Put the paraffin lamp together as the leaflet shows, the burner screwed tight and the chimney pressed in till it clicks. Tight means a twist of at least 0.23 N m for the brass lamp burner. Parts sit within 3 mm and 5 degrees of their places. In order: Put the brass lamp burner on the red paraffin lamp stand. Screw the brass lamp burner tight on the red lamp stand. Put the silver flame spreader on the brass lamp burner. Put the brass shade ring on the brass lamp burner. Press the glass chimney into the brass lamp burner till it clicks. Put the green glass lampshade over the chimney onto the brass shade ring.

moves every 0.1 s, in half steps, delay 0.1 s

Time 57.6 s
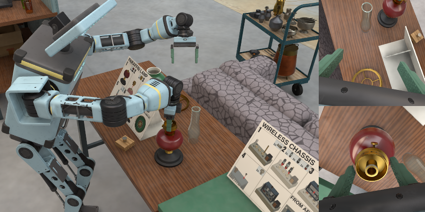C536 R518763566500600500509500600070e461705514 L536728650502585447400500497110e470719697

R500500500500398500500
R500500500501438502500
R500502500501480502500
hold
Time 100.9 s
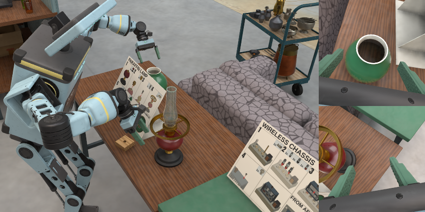C536 R490747525552585490482500402069e420691466 L490774735533569436411500454109e402713745

R529564416500536500500e498528492
R532560421498532501500e506518499
R531554428498528501500e510518501
R527540444499524498500e511516503
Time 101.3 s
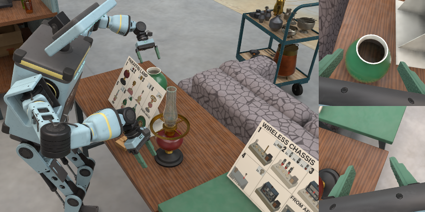C536 R496761506547585476455500411069e420698464 L490774735533569436411500454109e402713745

R519528460499516498500
R511514478500508500500
hold
hold
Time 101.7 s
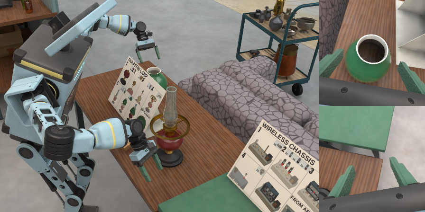C536 R501770495543585469442500419069e422700465 L490774735533569436411500454109e402713745

hold
L505514488
L510528476501502502500
L513536470
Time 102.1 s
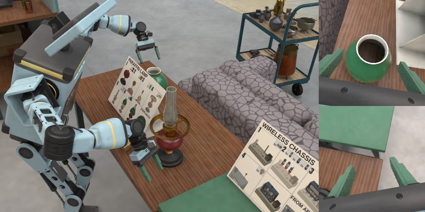C536 R501769495543585469442500419069e422700465 L490775735533569436411500454109e403713745

L514538467
L514536467
L515532469
L512528475
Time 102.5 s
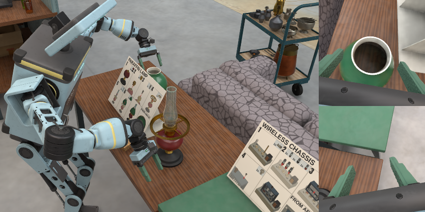C536 R501770495543585469442500419069e422700465 L493783728532570436411500455109e407714745

L509520484
L504510491
hold
hold
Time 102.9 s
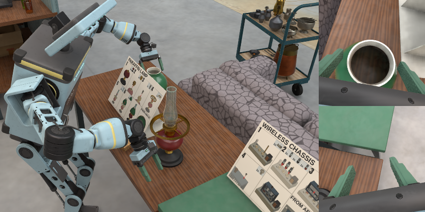C536 R501770495543585469442500419069e422700465 L495787724532570436411500455109e410715744

hold
L500500500500500500464
hold
hold
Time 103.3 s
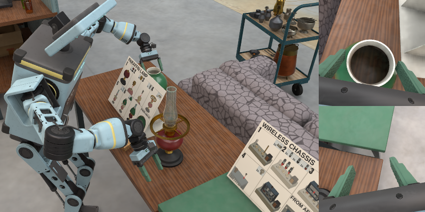C536 R501769495543585469442500419069e422700465 L495787724532570436411500455094e410715744

hold
hold
hold
L502474499
L505448493500502500500
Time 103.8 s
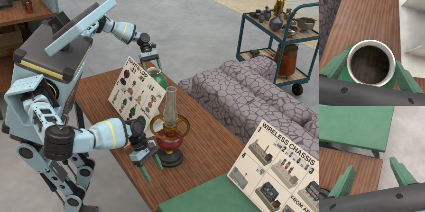C536 R501770495543585469442500419069e422700465 L495787724532570436411499455087e410715744

L513424474499504498500
L521412455499508498500
L527412442500510500500
L533416434500512500500
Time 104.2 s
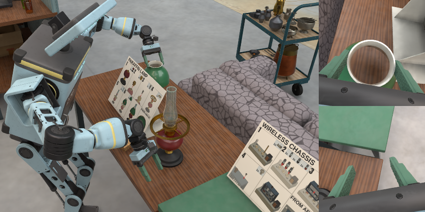C536 R501769495543585469442500419069e422700465 L499770717529570435409500459087e408713745

R500502500 L535418431499512498500
L535418431497512499500
L534420429497512499500e551486488
L535420431499512498500e550480484
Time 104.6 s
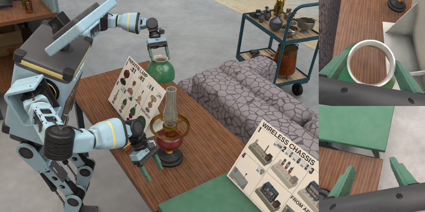C536 R501770495543585469442500419069e422700465 L506753702523570432405499468087e415712743

L535420431499514498500e555478479
L532422430500514500500e559478475
L534422429500512500500e563474470
L534422429499512498500e565470465
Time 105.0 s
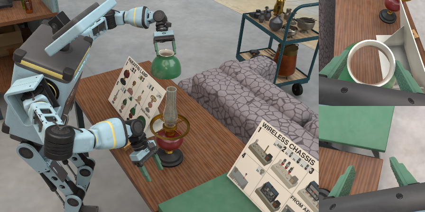C536 R501770495543585469442500419069e422700465 L514735686516570430403499477087e428707738

L531422428499512498500e559466461
L531420426499510498500
L527428424500510500500
L525430420498510501500
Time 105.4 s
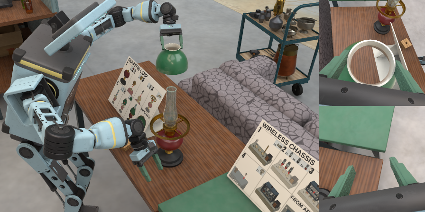C536 R501770495543585469442500419069e422700465 L521719670510570429401500486087e442700730

L522428415497508499500
L517432413499508498500
L513436411499508498500e542458443
L509440408500506500500
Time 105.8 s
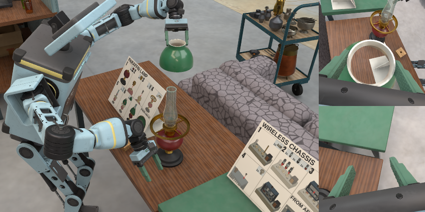C536 R501770495543585469442500419069e422700465 L526703651505570428400500493087e454693717

L506444406500504500500
L502446403499504498500
L497452402
L493456399e519468439
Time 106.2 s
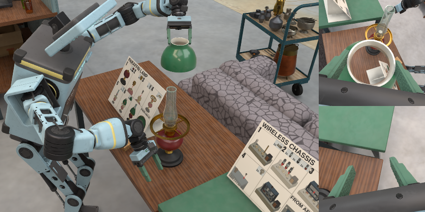C536 R501770495543585469442500419069e422700465 L527692630502570428400500497087e462685703

L489460397e516464437
L485464397e512470439
L483472398e511476437
L480468397500498500500e504474436
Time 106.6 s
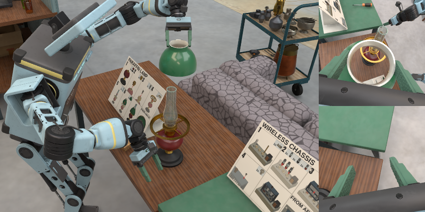C536 R501770495543585469442499419069e422700465 L524684607502570428400500497087e465678689

L479470395500496500500e505474429
L480470397e501478427
L478476396e498476421
L478486398498498501500
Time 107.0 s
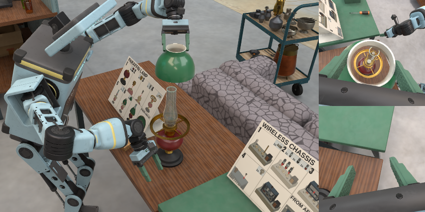C536 R501770495543585469442500419069e422700465 L520678584504570429400500495087e467672673

L483520411
L487556430499498498500
L494586460
L499600489e517536532
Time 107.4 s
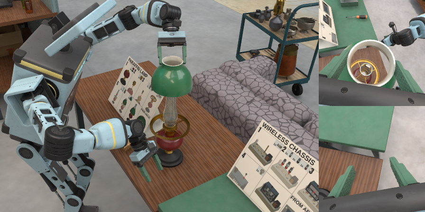C536 R501770495543585469442500419069e422700465 L516685565505570429400500493087e467672661

L502608504e517538536
L500608504
L499608503
L498600501
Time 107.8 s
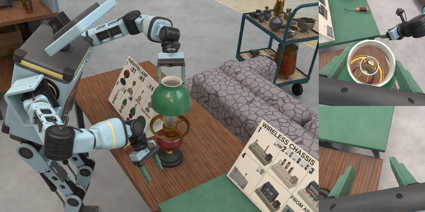C536 R501770495543585469442500419069e422700465 L517709565505570428400500493087e471681668

L498584501
L499560503
L499530503
L500508500
